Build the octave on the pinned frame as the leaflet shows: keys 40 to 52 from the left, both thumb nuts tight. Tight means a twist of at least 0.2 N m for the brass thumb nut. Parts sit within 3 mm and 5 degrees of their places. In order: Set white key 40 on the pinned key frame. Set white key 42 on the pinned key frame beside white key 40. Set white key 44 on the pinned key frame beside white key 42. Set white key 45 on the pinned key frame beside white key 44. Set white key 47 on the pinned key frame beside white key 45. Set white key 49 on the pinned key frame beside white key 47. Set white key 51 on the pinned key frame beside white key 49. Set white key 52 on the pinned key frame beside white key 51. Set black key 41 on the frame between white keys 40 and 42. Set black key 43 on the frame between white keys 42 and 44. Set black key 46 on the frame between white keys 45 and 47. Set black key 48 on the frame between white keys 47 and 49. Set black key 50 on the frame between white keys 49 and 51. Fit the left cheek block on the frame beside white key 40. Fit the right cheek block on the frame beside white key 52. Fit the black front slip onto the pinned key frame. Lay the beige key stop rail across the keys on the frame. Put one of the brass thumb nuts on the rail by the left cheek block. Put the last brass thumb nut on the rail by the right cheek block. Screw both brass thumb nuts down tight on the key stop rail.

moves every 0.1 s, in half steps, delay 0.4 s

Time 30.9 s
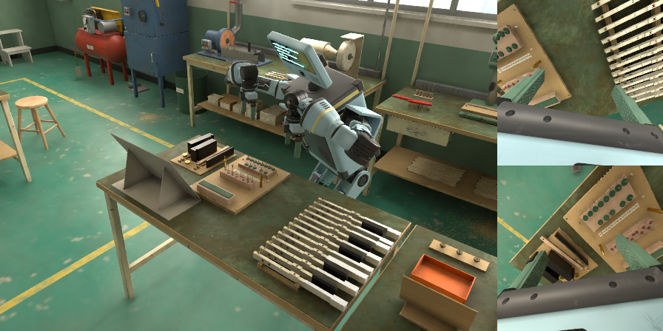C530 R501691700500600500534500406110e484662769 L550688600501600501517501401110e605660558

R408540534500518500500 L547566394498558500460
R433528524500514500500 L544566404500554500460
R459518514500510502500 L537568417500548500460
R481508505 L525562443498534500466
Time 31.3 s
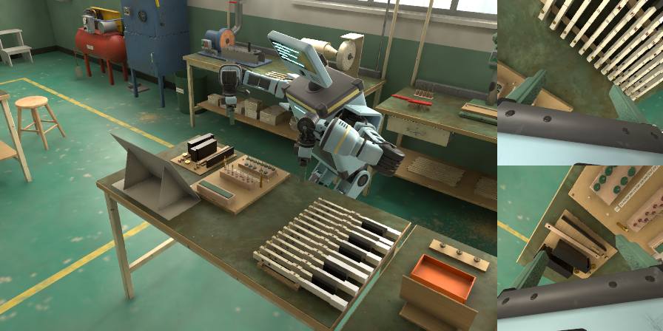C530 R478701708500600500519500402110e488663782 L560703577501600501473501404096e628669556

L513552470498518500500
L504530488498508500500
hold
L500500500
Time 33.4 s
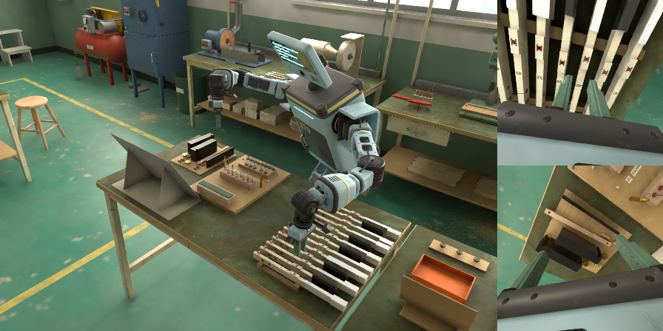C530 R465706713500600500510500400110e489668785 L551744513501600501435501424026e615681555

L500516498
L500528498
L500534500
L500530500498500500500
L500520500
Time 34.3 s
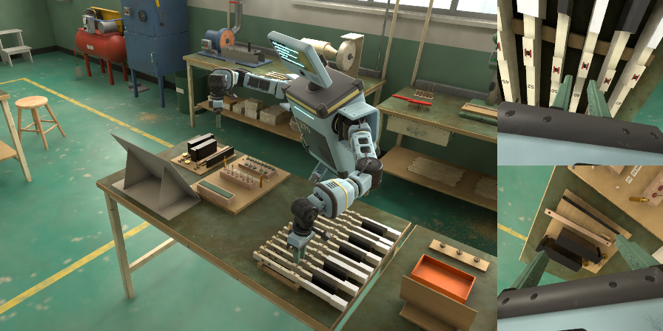C530 R465706713500600500510500400110e489668785 L552750513500600500435501424026e614684556

hold
L500496500
L500484500
L500464500
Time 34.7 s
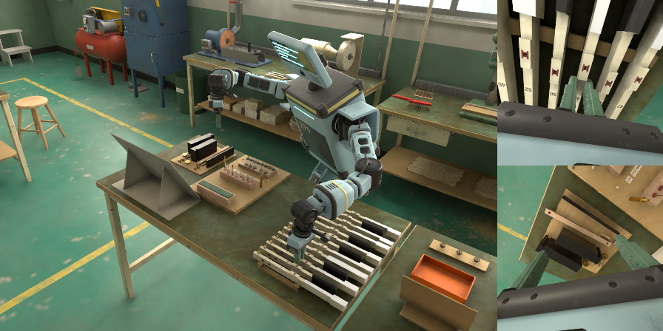C530 R465706713500600500510500400110e489668785 L552752513501600500435500424012e614685556

L497434506500498500500e507472497
L493406517500492500500e512464498
L482392548500482500500e514464498
L469394580500470500500e512468500
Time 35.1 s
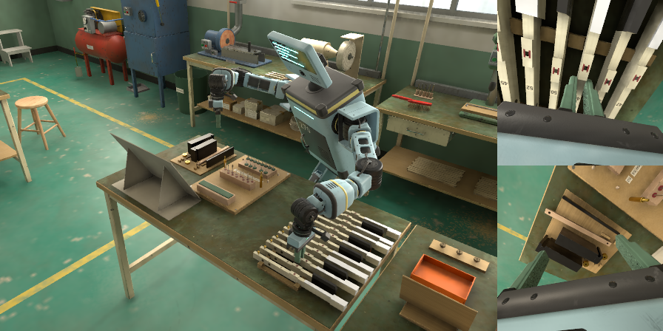C530 R465706713500600500510500400110e489668785 L552750513500600500435500424012e614684556

L459414607500460498500e496474499
Re500496502 L452440622502454498500e486482502
L447468629502452500500e473490502
L447488629502450500500e467494503
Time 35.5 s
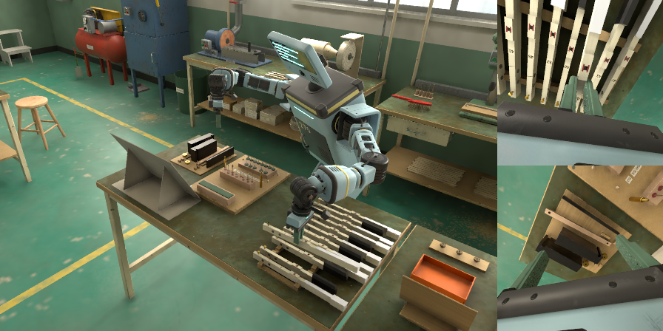C530 R465706713500600500510500400110e489668785 L550733517500600500441500419012e616678555

L449502630502450500500e459498504
L447502631502452500500e444496507
R500498500500500500500 L447502633502452500500
L447502631502450500500
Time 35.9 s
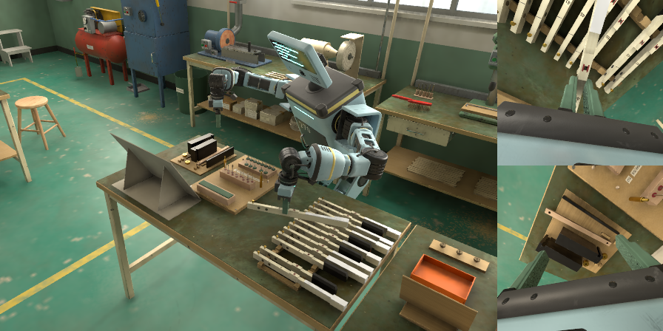C530 R465706713500600500510500400110e489667785 L538719545500600499474499403012e615673555

L447504629502450500500
L447500629502452500500e417492527
L449500630502452500500e407488538
L450500628500450500500e408490544
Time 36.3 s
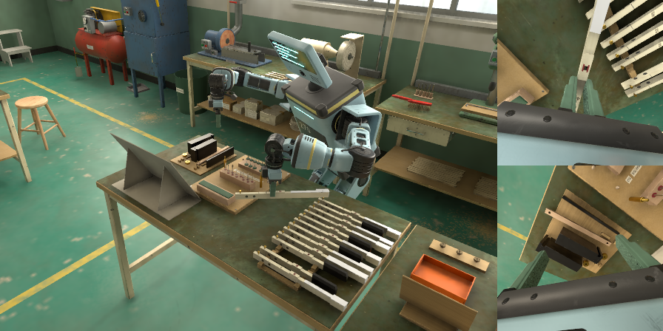C530 R465706713500600500510500400110e489667785 L527720573500600499511499401012e604672557

L450502628500450500500e407496552
L450504624502452500500e410498559
L459514605502460500500e427500555
L469528578500470500500
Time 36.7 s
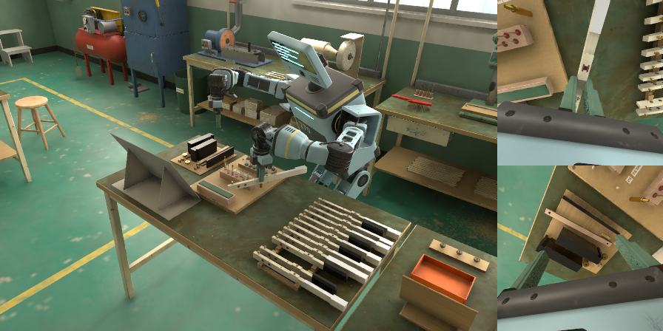C530 R465706713500600500510500400110e489667785 L516720600500600500546499411012e585671563

L483540544500484500500
L493546517502494500500
L500536502
L502522498
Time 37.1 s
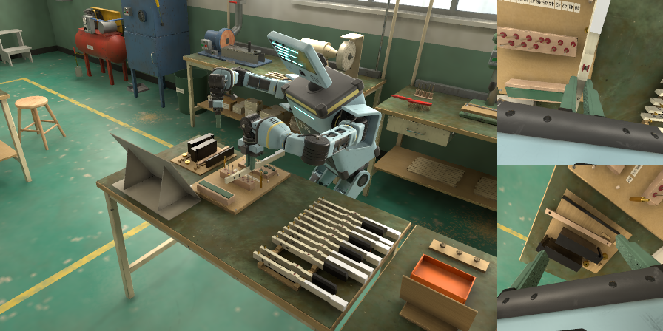C530 R465706713500600500510500400110e489667785 L506722624501600499572499430012e567671575

L500510500
hold
hold
hold
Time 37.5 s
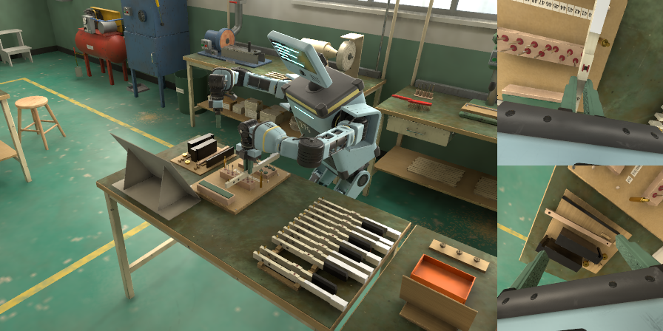C530 R465706713500600500510500400110e489667785 L505730628501600500575500434012e563675578

L500504498500496500500
L500510498
L500516498500496500500
L500516498
L500520500
